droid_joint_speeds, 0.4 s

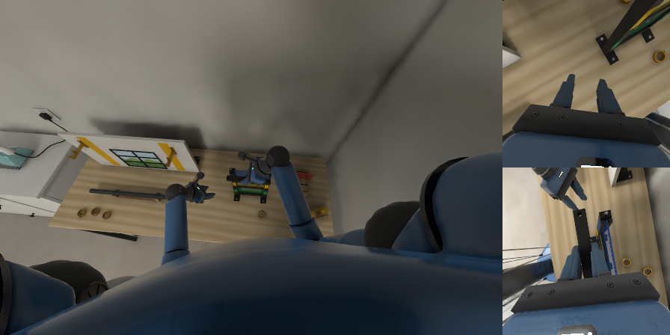R joints -13 -4 122 26 -100 128, 412 -37 301, 14 48 -87, 96 -27 0, 22. L joints 4 -7 94 27 -72 116, 450 146 131, 29 -41 -87, -82 -57 0, 42. Torso joints 842. Base. Camera 95 -11 989, 47 -8 -88, -16 -99 0

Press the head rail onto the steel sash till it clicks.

[0.07, 0.11, -0.01, 0.04, -0.13, -0.03, 1.00, 0.00, 0.00, 0.00, 0.00, 0.00, 0.00, 0.55, 0.000, 0.000, 0.000, 0.000]
